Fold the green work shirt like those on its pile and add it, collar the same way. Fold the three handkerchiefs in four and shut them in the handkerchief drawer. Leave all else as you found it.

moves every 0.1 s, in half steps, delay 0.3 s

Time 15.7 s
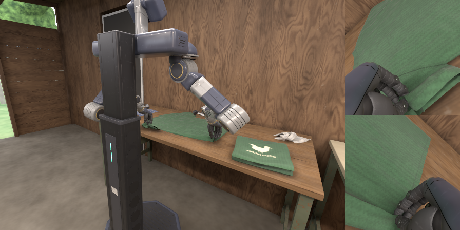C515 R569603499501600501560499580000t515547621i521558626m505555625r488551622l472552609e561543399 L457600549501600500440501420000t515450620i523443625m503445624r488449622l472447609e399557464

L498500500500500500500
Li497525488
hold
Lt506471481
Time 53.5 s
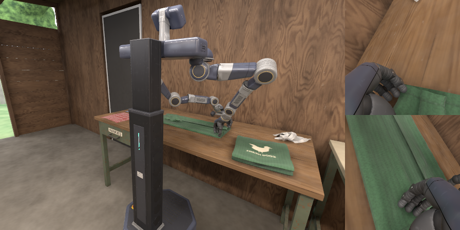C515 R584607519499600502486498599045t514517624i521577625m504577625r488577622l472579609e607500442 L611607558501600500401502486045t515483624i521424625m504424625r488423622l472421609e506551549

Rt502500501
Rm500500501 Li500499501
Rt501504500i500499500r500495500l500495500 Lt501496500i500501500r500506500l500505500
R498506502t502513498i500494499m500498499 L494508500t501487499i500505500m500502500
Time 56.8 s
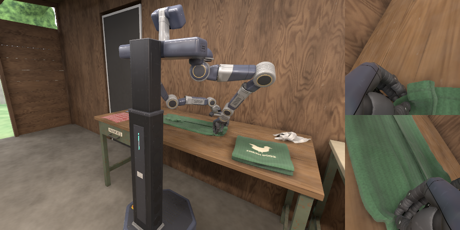C515 R583607524499600502486498599000t516547621i521557625m505555624r488552622l472554609e609502446 L607607557503600500401503486000t516455621i520440625m503442625r487446622l472445609e502556549

hold
Lt505466479
R500496500 L492500502m502512494
R496484502498500498500 L490488504498500500500i501526488
R492474506498500496500m500489495l500499500 L488476506498500498500t506465478
R488468506498500496500 L488468506498500498500
R488466504498500496500 L490466506498500498500m500513494l501501500
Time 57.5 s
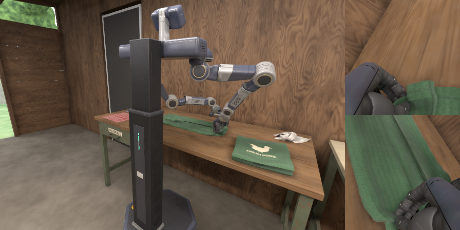C515 R583606524500600502486498599000t515547621i520557625m505555624r488552622l472554609e609500447 L606606558502600500401502486000t515456622i518440626m504443625r487447622l472446609e501557549

R490468504498500498500i499476488 L490468506498500498500r500501500
R492470506498500498500 L490468506498500498500
R492470506498500496500t506532479 L490470506498500498500
R492476504r500499500 L492476504498500498500
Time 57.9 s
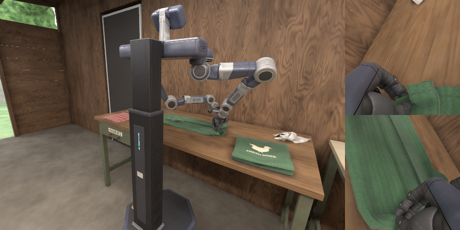C515 R582600525502600500486500599000t515547621i520557625m504555624r488552622l472553609e610494449 L605600559504600498401504486000t516456622i520440626m505442625r487447622l472446609e499558550

R494488502
hold
hold
hold
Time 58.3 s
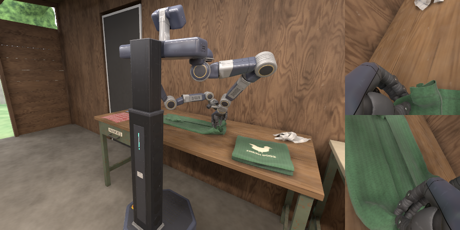C515 R580594526504600499486502599000t516547621i522557625m504555624r488551622l472553609e610490450 L603595560506600497401505486000t516456622i520441626m505443625r487448622l473447609e498558551

hold
hold
R496500500 L496496500
hold
hold
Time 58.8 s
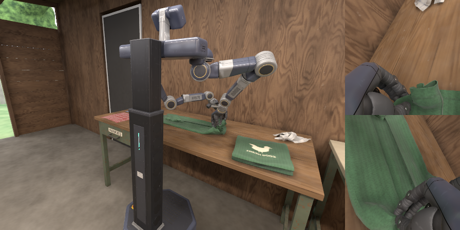C515 R580594526504600499486502599000t516547621i522557625m504555624r488551622l472553609e610490450 L603595560505600497401505486000t516456622i520441626m505443625r487448622l473447609e498558551

L498498500
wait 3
Re498510488
Re495522476
Re493528470
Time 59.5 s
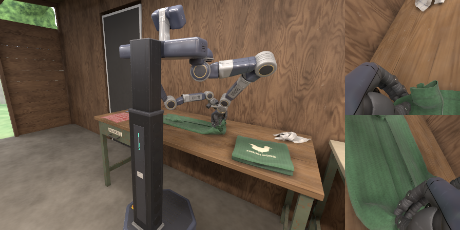C515 R580595526504600499486502599000t516547621i522557625m504555624r488551622l472553609e610490450 L603594560505600497401505486000t516456622i520441626m505443625r487448622l473447609e498558551

Re491532468
Re489536470
Re485544465
Re481548461
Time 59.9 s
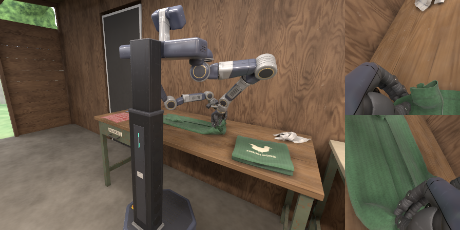C515 R580594526504600499486502599000t516547621i522557625m504555624r488551622l472553609e608496444 L603594560505600497401505486000t516456622i520441626m505443625r487448622l473447609e498559551

R490482504498500498500e485536471 L490482504498500496500
R482460509496500494500e496512494 L482460511496500494500
R475450515496498494500e506496512 L477450517496500494500
R473448517494500494500e513488521 L475448517496500494500
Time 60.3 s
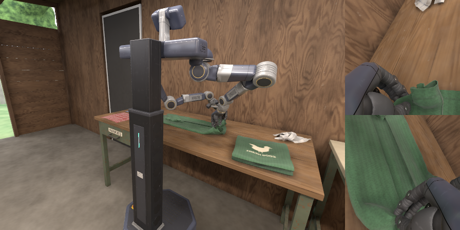C515 R580593526504600498486502599000t516547621i522557625m504555624r488551622l472553609e604505436 L603593560507600496401506486000t516456622i520441626m505443625r487448622l473447609e497559551

R473452515494500494500 L475450517496500494500
R473454515496500494500 L475454519496500496500
R473456517496500494500 L473458519494500496500
R471460517496500494500 L473460519496500494500
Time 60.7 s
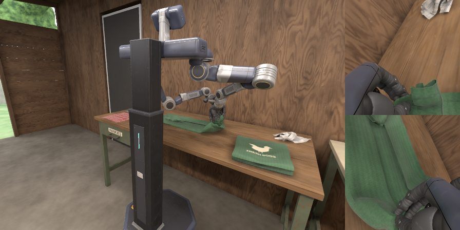C515 R575583529508600495486506599000t516548621i522557625m504555624r488551622l472553609e606503440 L599583563511599494402510486000t516456622i520440626m505443625r487448622l473447609e494561552

R469466519496500494500 L471464519496500494500
R467468521496500494500 L469466521496500496500
R467472521496500496500 L469470523496500496500
R467474521496500496500 L469474521496500496500
